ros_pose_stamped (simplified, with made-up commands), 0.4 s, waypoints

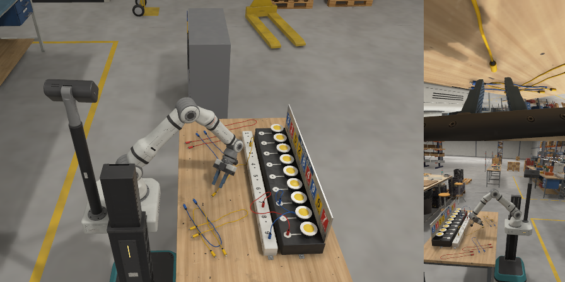R 110 -430 57, -57 42 -70, -59 -81 0, 32. Base. Camera -1343 -327 1480, 79 -4 -62, -4 -100 1
pose: {position: {x: 0.1104, y: -0.4299, z: 0.0568}, orientation: {x: -0.877, y: 0.287, z: 0.366, w: 0.118}}
gripper: {position: 0.0316}
base: {forward: 0.0000, left: 0.0000, turn_left: 0.000}

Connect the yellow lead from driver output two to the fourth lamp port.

pose: {position: {x: 0.0912, y: -0.4149, z: 0.0146}, orientation: {x: -0.879, y: 0.283, z: 0.366, w: 0.114}}
